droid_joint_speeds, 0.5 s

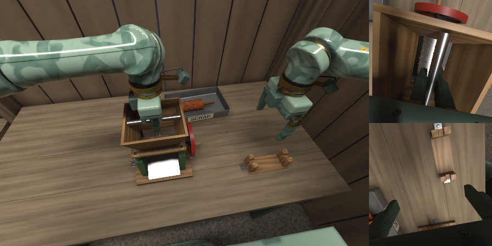R joints 103 67 -99 119 -122 103 108, 415 -309 204, 1 0 -100, -100 -3 -1, 110. L joints 99 18 -92 101 126 -107 29, 437 28 223, 0 0 -100, -100 -2 0, 13. Torso joints 327. Base. Head -8 51. Camera 146 -11 577, 62 -9 -78, -14 -99 0

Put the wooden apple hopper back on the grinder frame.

[0.00, 0.00, 0.00, 0.00, 0.00, 0.00, 0.00, 0.00, -0.03, 0.00, -0.01, -0.01, -0.03, 0.01, -0.01, 0.60, 0.000, 0.000, 0.000, 0.000, 0.00, 0.00]
